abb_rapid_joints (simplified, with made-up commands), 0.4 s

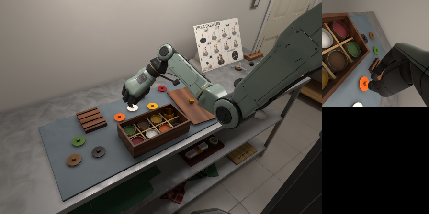R joints 34 15 88 42 -88 -101, 598 -178 120, 35 -12 -93, 43 90 5, 0, tips 19 44 149, 22 69 150, 8 52 90, -13 48 80. Torso joints 825. Base. Camera 255 468 704, 24 -73 -64, -94 -35 5
MoveAbsJ [33.9,14.9,87.8,42.2,-87.8,-101.1], v10, fine, tool0;
g_MoveTo 0.0;
Set_thumb [19.4,44.4,148.5];
Set_index [21.9,68.8,150.4];
Set_middle [8.3,52.1,90.1];
Set_ring [-13.3,48.3,79.7];
Set_torso [825.2];
Set_base [0.0,0.0,0.0];

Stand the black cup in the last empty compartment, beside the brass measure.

MoveAbsJ [36.1,16.6,84.7,32.3,-70.8,-81.5], v300, fine, tool0;
Set_thumb [19.5,44.1,148.6];
Set_index [22.1,68.6,150.3];
Set_middle [8.3,52.1,90.2];
Set_ring [-13.3,48.3,79.8];
